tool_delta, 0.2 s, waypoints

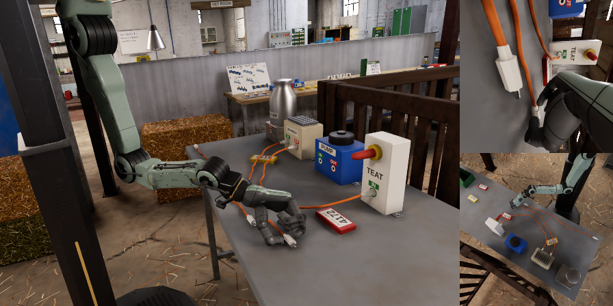R 111 474 621, 31 65 -69, 93 -5 37, 15, tips 22 32 128, 23 80 131, 8 52 90, -13 49 79. Base. Camera 482, -3 34 94, 100 9 0

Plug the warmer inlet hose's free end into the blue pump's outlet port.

R505500503500500500499t500500500i500500500m500500500r500500499 B500500500
